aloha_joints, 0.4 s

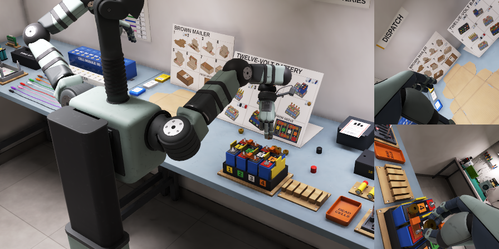R joints 114 -1 -16 54 -74 -96 -140, 502 -248 163, 0 -1 -100, -90 -44 0, 14, tips 13 26 104, 20 53 106, 5 53 105, -8 36 47. L joints 170 60 50 103 84 -19 -53, 434 360 400, 0 0 -100, -100 0 0, 81, tips 13 10 103, 18 -89 104, 3 -89 105, -11 -90 102. Torso joints 740. Base. Camera -822 -1018 1087, 66 57 -50, 63 -78 -6
[2.968, 1.046, 0.878, 1.799, 1.474, -0.336, -0.927, 1.00, 0.013, 0.010, 0.103, 0.018, -0.089, 0.104, 0.003, -0.089, 0.105, -0.011, -0.090, 0.102, 1.988, -0.013, -0.272, 0.936, -1.297, -1.684, -2.440, 0.17, 0.013, 0.026, 0.104, 0.020, 0.053, 0.106, 0.005, 0.053, 0.105, -0.008, 0.036, 0.047, 0.740, 0.000, 0.000, 0.000]

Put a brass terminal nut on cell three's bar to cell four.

[2.967, 1.047, 0.879, 1.805, 1.473, -0.334, -0.923, 1.00, 0.013, 0.010, 0.103, 0.018, -0.089, 0.104, 0.003, -0.089, 0.105, -0.011, -0.090, 0.102, 1.923, -0.207, -0.629, 0.958, -1.456, -1.379, -2.570, 0.00, 0.014, 0.039, 0.101, 0.019, 0.045, 0.103, 0.005, 0.047, 0.102, -0.008, 0.035, 0.048, 0.741, 0.000, 0.000, 0.000]
